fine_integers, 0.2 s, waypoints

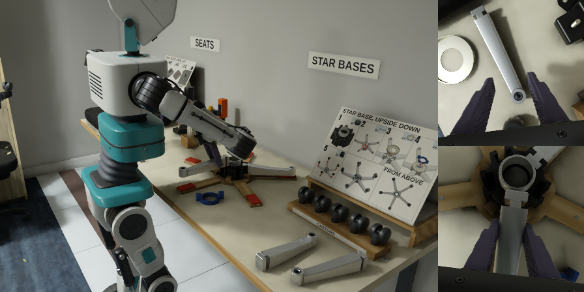R 385 -36 92, 38 2 -93, 6 -100 0, 36. L 350 552 136, 4 30 -95, 96 -28 -5, 52. Base. Camera -334 -1238 692, 49 80 -35, 86 -51 1
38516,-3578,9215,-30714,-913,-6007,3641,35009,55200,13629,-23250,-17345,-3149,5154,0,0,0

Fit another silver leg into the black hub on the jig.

38490,-3582,9283,-30726,-923,-5955,2669,34886,61376,13013,-21548,-18996,-3653,5154,4,-1,0
